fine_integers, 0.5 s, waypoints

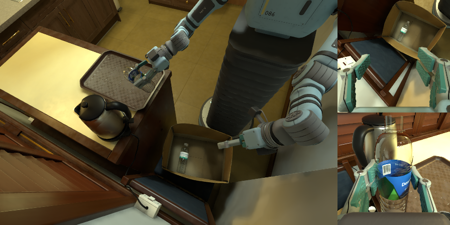R 467 -435 1176, 77 -53 -35, -54 -84 6, 56. L 554 9 1151, 9 -40 -91, -63 69 -37, 88. Camera 755 -72 1720, -34 -27 -90, -45 89 -10
46665,-43517,117622,22348,-6147,15210,5601,55357,877,115115,10374,-28368,6504,8798

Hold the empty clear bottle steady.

50238,-30538,114252,26907,2106,14383,5408,51095,1267,107480,13421,-22996,10208,8800
